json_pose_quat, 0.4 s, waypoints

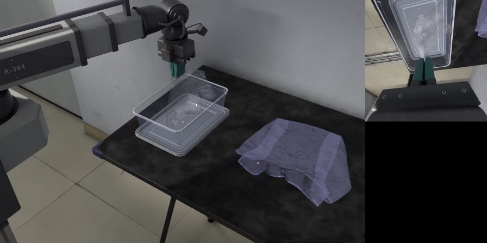R 536 -203 207, 0 0 -100, 0 -100 0, 2. Camera -304 -924 889, 60 51 -62, 61 -79 -6
{"arm": {"position": [0.536, -0.203, 0.207], "rotation": [0.000, 1.000, 0.002, 0.001], "gripper": 0.002}}

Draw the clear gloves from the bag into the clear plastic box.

{"arm": {"position": [0.536, -0.203, 0.160], "gripper": 0.000}}
